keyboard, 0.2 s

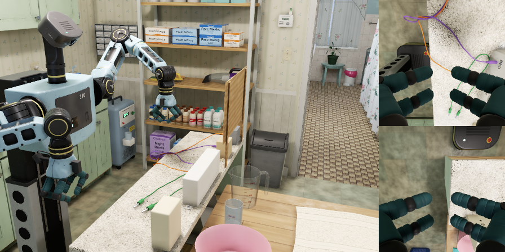R -328 512 849, 0 100 0, 33 0 94, 22, tips 19 -20 109, 19 19 109, -19 19 109, -19 -19 109. L -98 507 1489, 0 100 0, 94 0 -34, 22, tips 19 19 109, 19 -19 109, -19 -19 109, -19 19 109. Base. Camera 1563, 0 33 94, 100 -1 0

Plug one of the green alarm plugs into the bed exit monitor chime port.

L> x1 B -1 -38 0.0
